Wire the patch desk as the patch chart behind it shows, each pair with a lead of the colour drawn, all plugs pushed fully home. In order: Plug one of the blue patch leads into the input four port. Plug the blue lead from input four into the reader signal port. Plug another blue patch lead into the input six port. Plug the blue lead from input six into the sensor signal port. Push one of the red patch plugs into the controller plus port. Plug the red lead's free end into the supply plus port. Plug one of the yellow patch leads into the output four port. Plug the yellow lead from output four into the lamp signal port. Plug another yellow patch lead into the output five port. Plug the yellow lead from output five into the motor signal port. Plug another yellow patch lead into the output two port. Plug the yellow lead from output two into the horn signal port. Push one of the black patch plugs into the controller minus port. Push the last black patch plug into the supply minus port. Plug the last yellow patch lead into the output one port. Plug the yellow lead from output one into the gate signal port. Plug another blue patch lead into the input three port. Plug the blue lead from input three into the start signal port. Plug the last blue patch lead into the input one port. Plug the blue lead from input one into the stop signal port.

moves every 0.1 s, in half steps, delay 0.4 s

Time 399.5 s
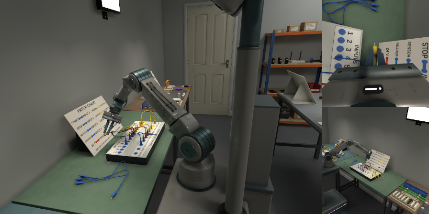C519 R413625513459578453412453499011e481539473

R533490601546480542500
R544498605551482540500
R557500602555484538500
R575504594556486532500
R587506584557490525500
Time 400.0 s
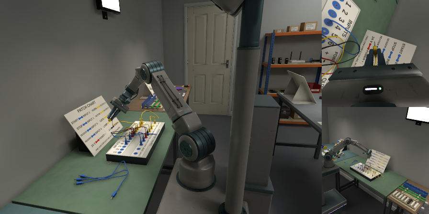C519 R419612532435568467444427459011e493537481

R598506572557492521500
R606506560557492516500e560490511
R613508552558492510500
R614512546558494506500
R614522542554496501500
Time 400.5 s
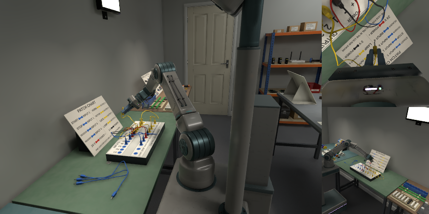C519 R437613557419558489472446420011e510538490

R608532539547498497500
R589550533531502493500
R567566526514504494500
R538574513502504496500
R517570507496502498500
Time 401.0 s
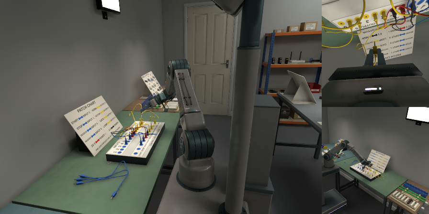C519 R468617570415551513480491402011e525537492

R504556502
R500540500
R499524497
R499512497
R500504500
